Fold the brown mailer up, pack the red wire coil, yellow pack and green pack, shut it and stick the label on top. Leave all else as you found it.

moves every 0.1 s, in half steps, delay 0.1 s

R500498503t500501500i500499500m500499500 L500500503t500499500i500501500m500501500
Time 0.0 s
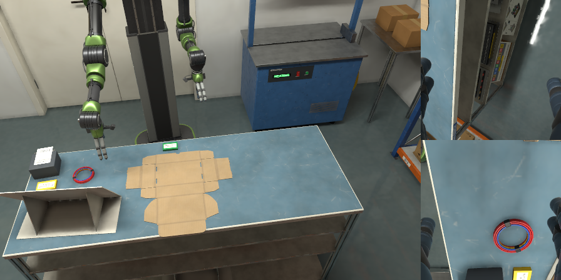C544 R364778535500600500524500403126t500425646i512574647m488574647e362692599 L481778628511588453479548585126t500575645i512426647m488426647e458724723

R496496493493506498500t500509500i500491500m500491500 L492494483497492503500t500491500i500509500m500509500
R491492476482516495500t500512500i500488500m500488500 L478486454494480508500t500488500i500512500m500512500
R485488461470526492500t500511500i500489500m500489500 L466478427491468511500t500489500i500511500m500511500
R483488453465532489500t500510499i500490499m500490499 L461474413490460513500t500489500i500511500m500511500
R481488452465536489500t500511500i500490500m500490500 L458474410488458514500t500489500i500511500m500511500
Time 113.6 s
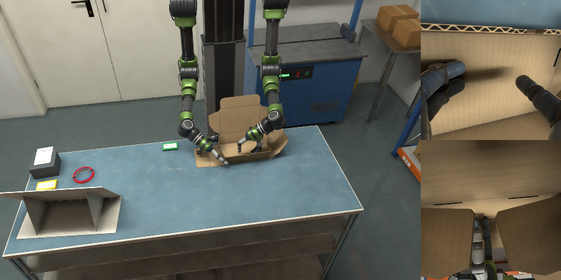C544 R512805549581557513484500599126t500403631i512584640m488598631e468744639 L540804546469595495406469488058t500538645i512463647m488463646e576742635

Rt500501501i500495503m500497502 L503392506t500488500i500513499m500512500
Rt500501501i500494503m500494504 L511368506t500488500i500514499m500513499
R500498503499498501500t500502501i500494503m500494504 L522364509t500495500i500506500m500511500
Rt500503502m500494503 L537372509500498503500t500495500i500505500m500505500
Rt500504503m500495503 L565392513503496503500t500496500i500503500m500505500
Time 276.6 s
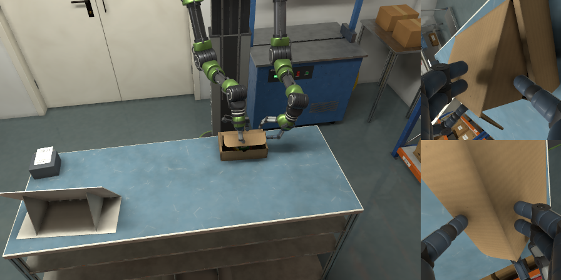C544 R536773543524595519518477596052t500465646i512534647m488534647e490717629 L564778556424563513558575469052t500535645i512466646m488466646e587719639

L486496577487470466500
Rt500501499 L479506576487468466500
L472514572485468464500
R499500499 L463518569485470464500
L455522568485470464500
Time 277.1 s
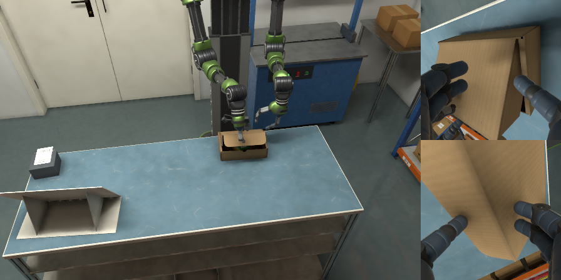C544 R536773544525595519517477596052t500465645i512534647m488534647e490717629 L561778570441580491579556477052t500535645i512466646m488466646e583725663

L449522568485470464500
L446524568484468466500
L446526563484470466500
Rt500500501 L461536543488478476500
L478546518
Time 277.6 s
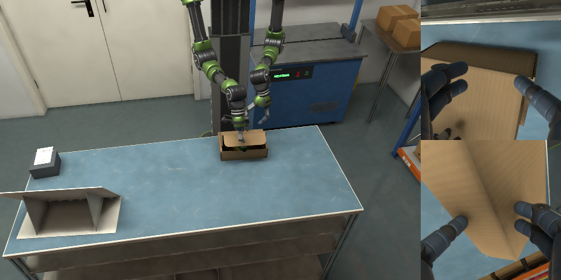C544 R536773543525595519517477596052t500465645i512534647m488534647e490717629 L551783583467590472594532491052t500535645i512466646m488466646e586725680

L494554500
L499558493
L500558492
Rt500499500 L500554492
L500538494
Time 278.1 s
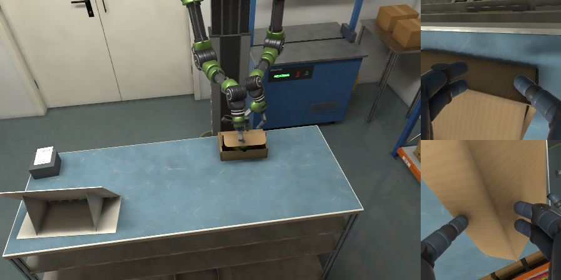C544 R536773543525595518517477596052t500465646i512534647m488534647e490717629 L550794583471591469596529493052t500535645i512466646m488466646e586726679

hold
hold
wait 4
R500500500
hold
hold
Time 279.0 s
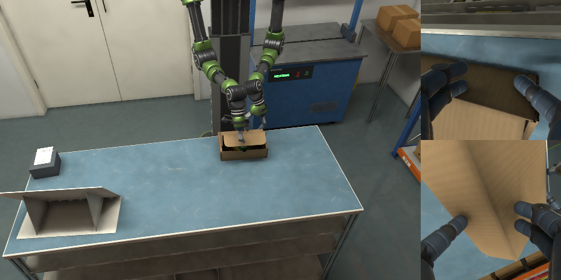C544 R536773543525595519517477596052t500465646i512534647m488534647e490717629 L550798582470591470595529493052t500535645i512466646m488466646e585726677

hold
R496506501
R491512503500502500500
R489518503t500500499 L497500500
R489520505
R491520505
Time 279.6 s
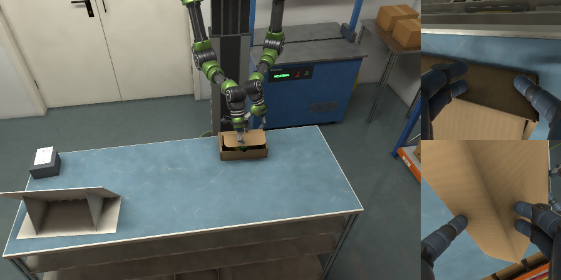C544 R535774543525595518518477596053t500464646i512534647m488534647e490717629 L550798582470591470595529493052t500535645i512466646m488466646e585726677

R496520510503502500500m500499500 L499498499
R497520511t500501500 L499498499
R497520514
R498518516503500500500t500504500i500497500m500497500 L499500499500502500500
R500514517503500500500t500506499i500495499m500496499
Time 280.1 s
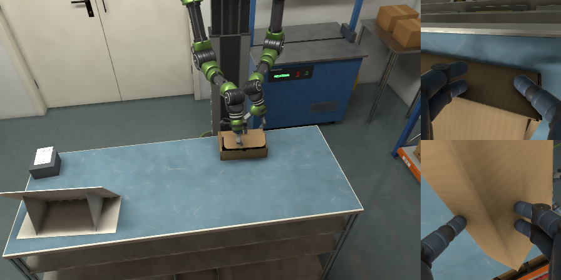C544 R534778544525595519519476595054t500463645i512534646m488534647e489717630 L550798582470591470595529493052t500535645i512466646m488466646e585726677

R500512520504500502500 L499498499
R498512521t500506500i500496500 L499498499m500500501
R498512521m500499500 L497498497
R497510523503500500500t500504501i500499501m500500501
R498510524t500503500i500500501m500501501
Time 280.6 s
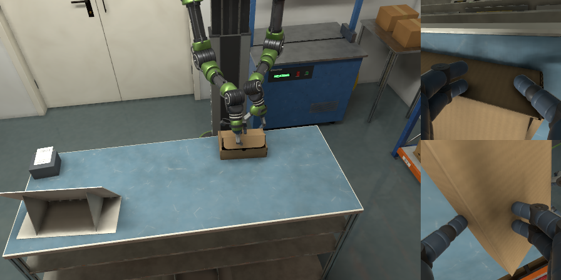C544 R534780547524595521519474595049t500465645i512531646m488531646e489718631 L550798581470591470595529492052t500535645i512466646m488466646e585726677

R498510521503500500500t500502500i500501501 L497500494
R500512514507500502500
R500514506511500500500t500501500i500501500 L497500494m500498500
R501516499517500500500t500501500i500502500m500502500 L497500494
R500516494520500500500t500502500
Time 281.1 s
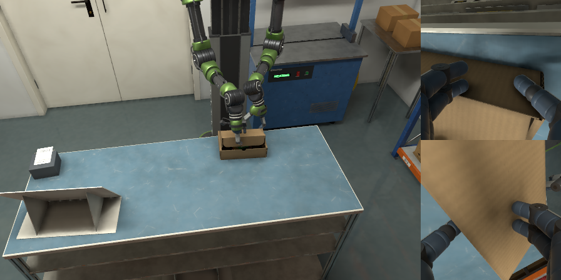C544 R533782550524594524519471594051t500463645i512532647m488532647e488718632 L549798581470591470595529492052t500535645i512466646m488467646e585726676

R500516492520500500500i500502500m500502500 L497498494m500498501
R500514489518500502500t500503500i500502500 L497498494
R500514489518500502500m500501500 L497498494
R500514489518500502500t500504500 Lm500497501
hold
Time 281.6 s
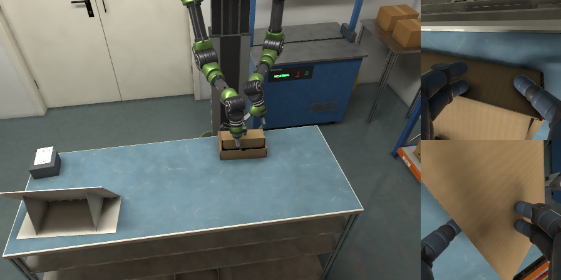C544 R534785548523591535519460590054t500463646i512535647m488534647e491713623 L549798581470591470595529492052t500535645i512466646m488467646e584726676

Rt500504500 L497498497
Lm500497501
hold
Rt500504500i500498500m500498500
hold
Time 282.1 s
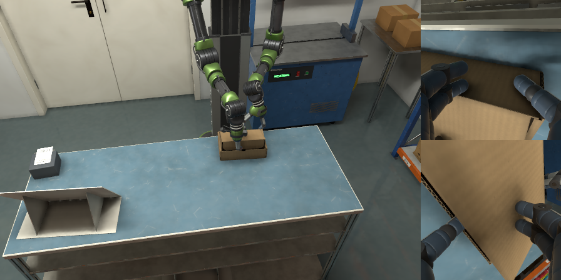C544 R534786547523589540519455587054t500464646i512535647m488535647e493711618 L549798580470591470595529492052t500535645i512466646m488466647e584726675

R500502500494498503500i500498499
R500500494480498505500i500498499 Lm500497500
R500498486467496509500m500497499
R500498483459496509500 Lm500497500
R500498483456496509500t500504499i500495500 L499500501
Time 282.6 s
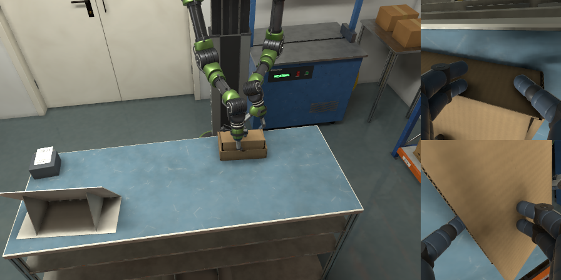C544 R534786545520593531519465592056t500464646i512537646m488537647e492712621 L549798580470590470595529492053t500535645i512466646m488465647e584726675

R500502486456498506500m500494500 Lm500501500
R500504489458500502500i500493500m500495500
R500504492456500498500t500499500
R500506494460500496500t500497500i500493499m500501500
R500510497463500496500
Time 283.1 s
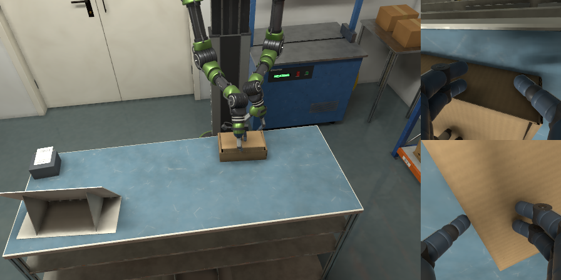C544 R534787542517599503519493598048t500467645i512534646m488532646e490718632 L549798580470591470595529492053t500535645i512466646m488465647e584726675

R500514497466500496500i500495500m500502500
R502518496468500498500
R502514496473500498500
Ri500499500
R500506500i500501501
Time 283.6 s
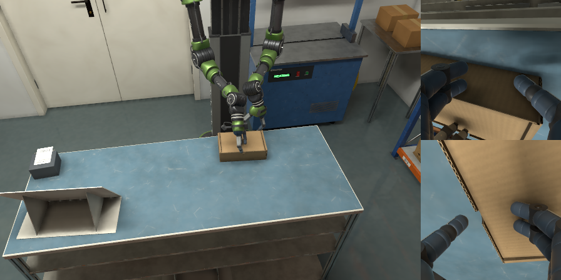C544 R534789540518597483519513597049t500465645i512530646m488533646e487722641 L549798580470591470595529492053t500535645i512466646m488465647e584726675

hold
Ri500502501
Ri500503502
R500504500t500504500i500497501m500496500 L500498500
R499496501t500511500m500490500 L500488500
R499484501 L501478501
R500474500t500504500i500496501m500495500 L500468503
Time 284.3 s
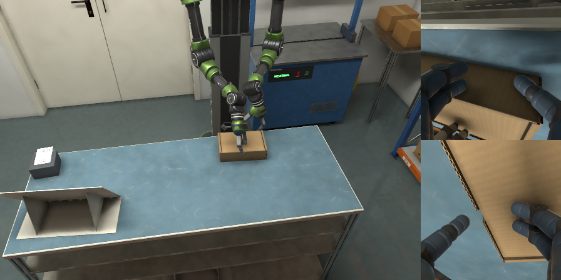C544 R534789540518597482519515597044t500469645i512530646m488530646e486722642 L549798580470591470595529492053t500535645i512466646m488465647e584726675

R497462500497500497500t500503500i500496500m500497500 L500466503
R481446507496508493500i500496500 L498466504
R460436510493518487500i500499500 L500464503
R439446517492528480500t500507498i500495499m500494499 L503454500497500500500
R423466521491536476500t500501500i500499500m500499500 L509442497
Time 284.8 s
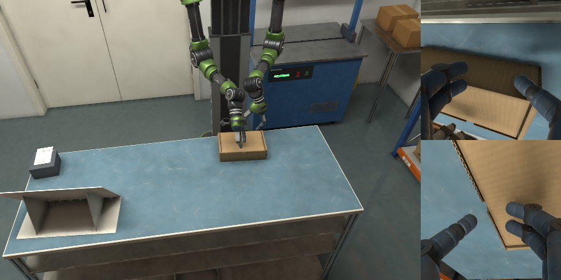C544 R532781541521596479523516596031t500476645i512525646m488524646e484723646 L549792580470591470595529492053t500535645i512466646m488465647e585726676

R415486524489540474500t500506499i500495499m500496499 L514430492494498500500
R410494522488542473500t500497502i500500501m500502501 L520422489493496501500
R410498522488542473500t500497501 L527422485489494500500
R412498524489542471500 L536424482487492501500
R412498524488542473500 L543426478486492500500
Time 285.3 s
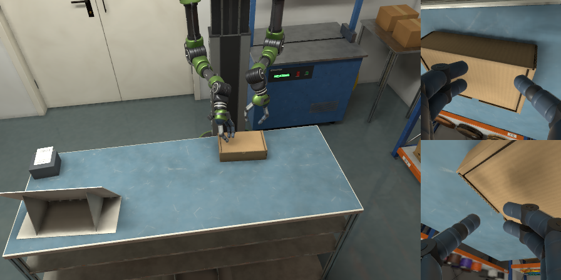C544 R515777544530589465550516585027t500478645i512523647m488522646e476725659 L552778578470589466595529493053t500535645i512466646m488465647e585726678

R412498524488542473500 L546426476484490501500
R412498524486542471500 L547428474483490500500
R412498524486542471500 L547428474483490500500
R412498524488542473500 L549430476483490500500
R412498524488542473500 L549428476483490500500
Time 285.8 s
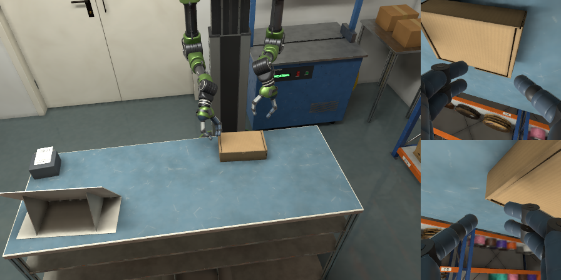C544 R497777549534579449575509565030t500476646i512523647m488523647e472725672 L561763573472585455596529496053t500535645i512466646m488465647e585726680

R413498522488542473500 L549430476483490500500
R415498524488542473500 L549430473483490500500
R415498524488542473500 L549430473482490501500
R413498525488542473500 L549430473482490501500
R413498522488542473500 L550430474482488501500
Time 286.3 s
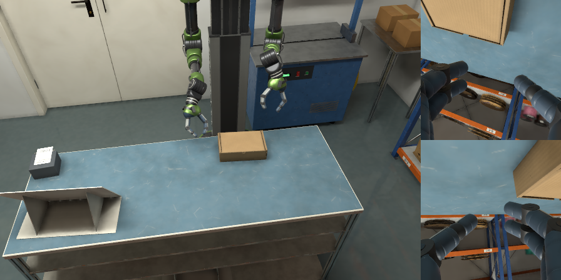C544 R480776553531567433592497540030t500476646i512523647m488523647e472724682 L571749567476579443596529499053t500535645i512466646m488465647e585726679

R413498525488542473500 L550432474483488500500
R415498524488542473500 L550432474483488500500
R415498524488544473500 L550432474483490500500
R415498524489544474500 L550430474482490501500
R415498524489544474500 L550430474482490501500
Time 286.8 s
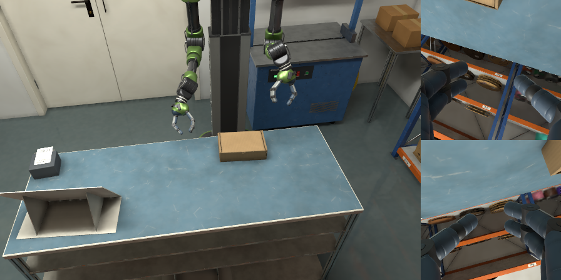C544 R462776557522555420597481513030t500476646i512523647m488523647e476723688 L581735560480571433595530503053t500535645i512466646m488465647e584726676

R415498524489542474500 L550430474482490501500
R415496524488542473500 L550430474482488501500
R415498524488544473500 L550432474482488501500
R415498524488544473500 L550432474483488500500
R415498524486544474500 L550432474483490500500
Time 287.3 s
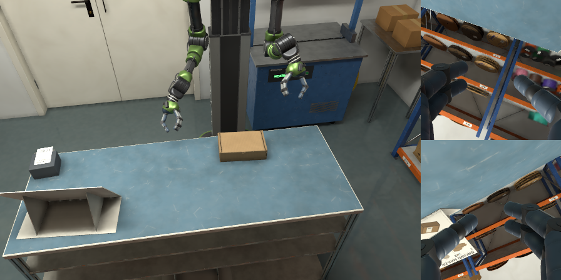C544 R444775561506546411592462487030t500476646i512523647m488523647e480723689 L591721554484562423595531506053t500535645i512466646m488465647e584726670

R416496525486542474500 L550430474483490500500
R417498527486542474500 L550430474482490501500
R417498529488542473500 L549430473482490501500
R417498529488544473500 L550432474482488501500
R417498529486544474500 L549432473480488500500
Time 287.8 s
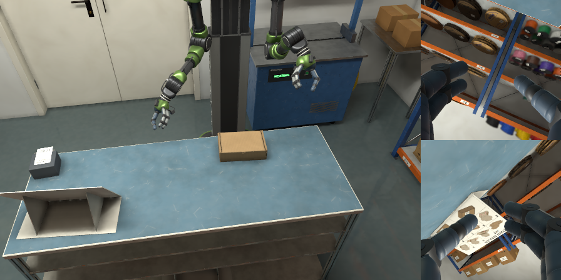C544 R427775566487538408575444466030t500476646i512523647m488523647e483723687 L602707548490552415594533509053t500535645i512466646m488465647e585725662

R419500531486544474500 L550432474480488500500
R417500532486542474500 L549432473482490501500
R417500532486542474500 L552432473483490500500
R417500532486542474500 L552432473483490500500
R419502534486544474500 L552432473483488500500
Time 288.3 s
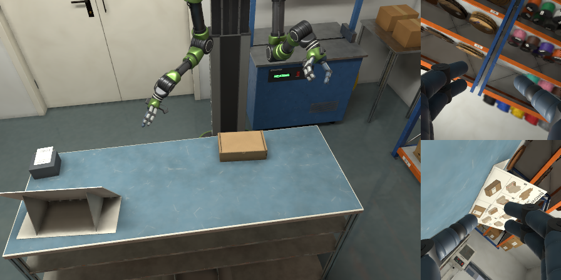C544 R409775572466534412551428453030t500476646i512523647m488523647e485724682 L612693542496541409593534511053t500535645i512466646m488465647e587723653

R417502532486544474500 L549430473482488501500
R417502532486542474500 L549430473482488501500
R417502532486542474500 L549430473482490501500
R417502532486542474500 L550432474482490501500
R419504534486542474500 L550432474482490501500
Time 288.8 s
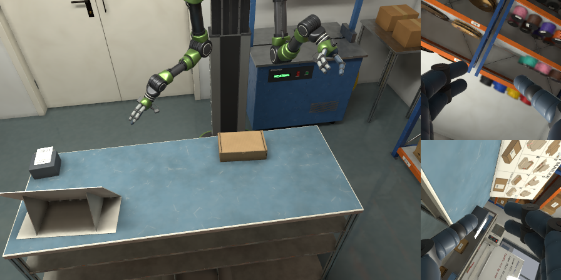C544 R392775578448533422522416450030t500476646i512523647m488523647e483725676 L622679536503530405592536514053t500535645i512466646m488465647e591720643

R419504531485544473500 L550432474482490501500
R417504532485544473500 L550432474482490501500
R419504531485544473500 L550430474482488501500
R417504532486542474500 L550430474482488501500
R417506532486542474500 L550432474483488500500
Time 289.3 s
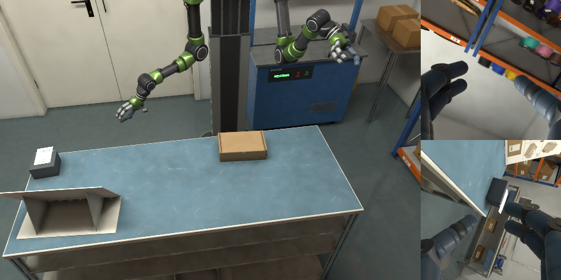C544 R375776585432537436491410457030t500476646i512523647m488523647e476726668 L632665530510517402591539516053t500535645i512466646m488465647e596716633

R416506531486542474500 L549432473483490500500
R416506531486542474500 L549432473483490500500
R420504529486540474500 L547434474482490501500
R442502523490530481500 L536452482
hold
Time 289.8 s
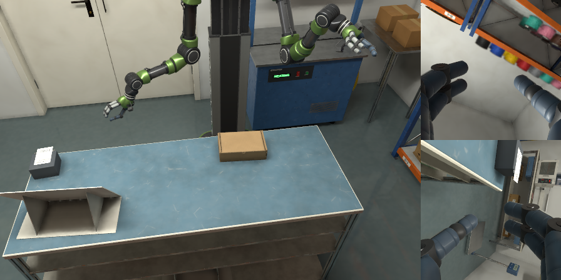C544 R358778591424544453465411473030t500476646i512523647m488523647e465725660 L643651523517506402589541518053t500535645i512466646m488465647e601710624

L508490500497498500500
hold
L501498504
hold
hold
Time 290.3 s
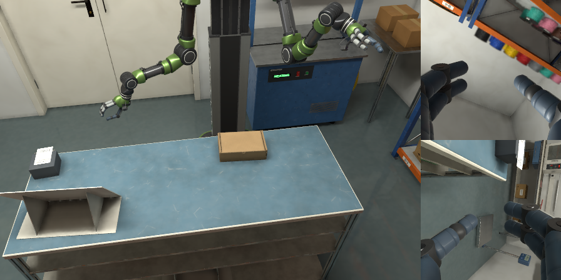C544 R354778593422547458459412478030t500476646i512523647m488523647e462725658 L645648522519503402589542518053t500535645i512466646m488465647e602708622

hold
B502493501
B506482503
B511469505
B516458507
B519448509
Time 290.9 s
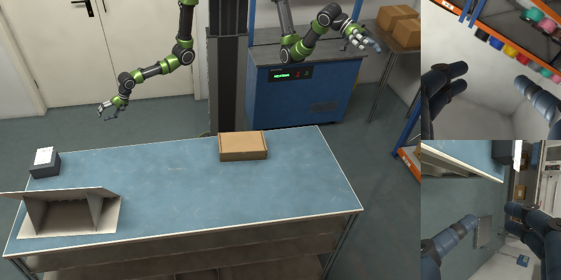C544 R350777590422546457459411478030t500476646i512523647m488523647e456725655 L642648521520503402588543519053t500535645i512466646m488465647e596708620

B522441510
B523438510
B523438510
B521441510
B519447509
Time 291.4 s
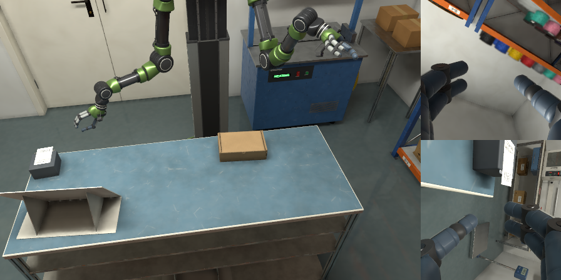C544 R323779569424547455459412476030t500476646i512523647m488523647e429725640 L616648510523503403588542522053t500535645i512466646m488465647e570708609

B516455508
B513466506
B508478504
hold
hold
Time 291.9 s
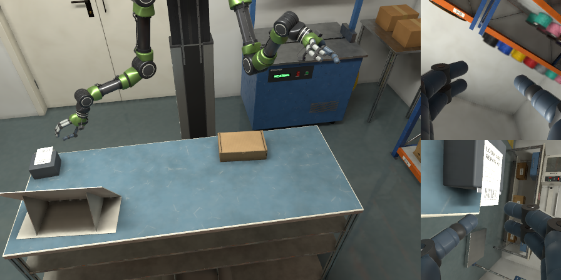C544 R305779555425547453460412475030t500476646i512523647m488523647e410725628 L600648503525503403588542524053t500535645i512466646m488465647e552708601

hold
hold
hold
hold
hold
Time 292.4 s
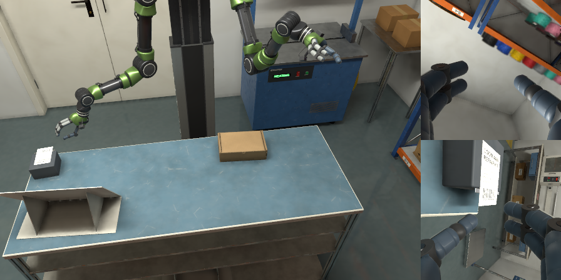C544 R307778556425547453460412475030t500476646i512523647m488523647e410725628 L602648505525503403587542524053t500535645i512466646m488465647e552708601

hold
hold
hold
hold
hold
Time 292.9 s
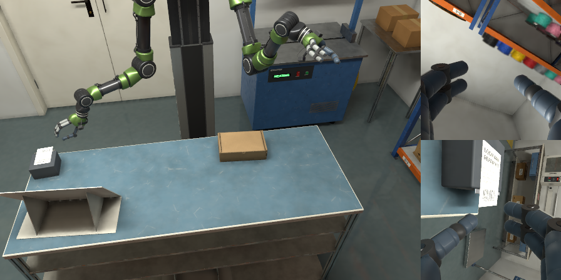C544 R306778555425547453460412475030t500476646i512523647m488523647e409725628 L601648504525503403587542524053t500535645i512466646m488465647e551708601

hold
R496518498
R490534496
R487548493500502500500
R485552493
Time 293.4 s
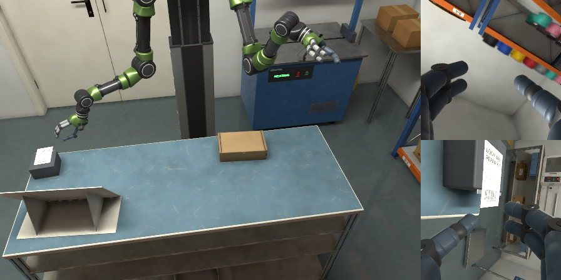C544 R306781555425547453460412475030t500476646i512523647m488523647e409725627 L601648504525503403587542524053t500535645i512466646m488465647e551708601

R483552491
R476548490
R466536488
R456522486
R456508486
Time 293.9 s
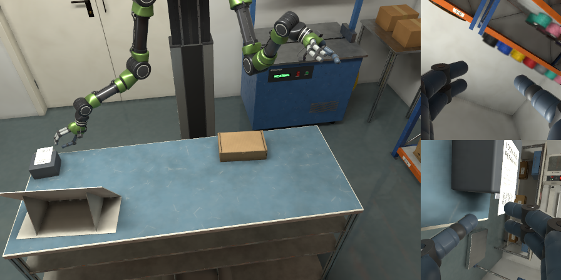C544 R301791553425547454460412475030t500476646i512523647m488523647e402723623 L601648504525503403587542524053t500535645i512466646m488465647e551708601

R461502488
R465498489
R466498491
R468498492
R470498492
